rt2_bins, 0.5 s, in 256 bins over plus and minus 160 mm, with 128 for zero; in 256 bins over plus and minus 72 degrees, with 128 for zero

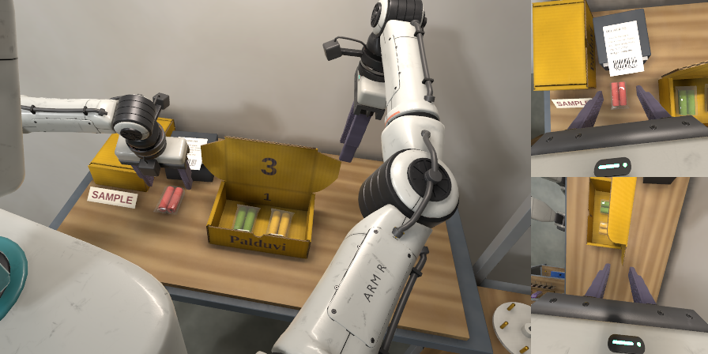R 624 -215 1032, -3 10 -99, 98 19 -1, 44. L 514 147 889, 33 10 -94, 29 -96 0, 78. Base. Camera 22 -256 1517, 67 23 -71, 36 -93 4

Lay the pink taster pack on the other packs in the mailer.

0 128 128 128 128 128 128 168 130 131 89 128 128 122 153 128 128 128
